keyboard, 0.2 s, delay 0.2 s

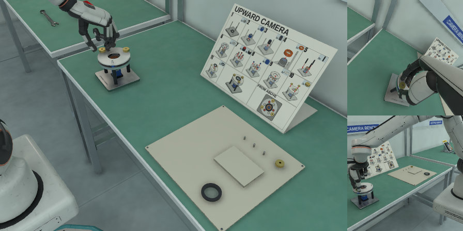R -281 591 1035, 1 100 -2, 93 0 36, 28, tips 21 42 176, 34 92 178, 9 91 178, -14 57 92, -31 56 80. Camera 720, 0 68 73, 100 0 0

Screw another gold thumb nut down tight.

> q15 little -1 0 2
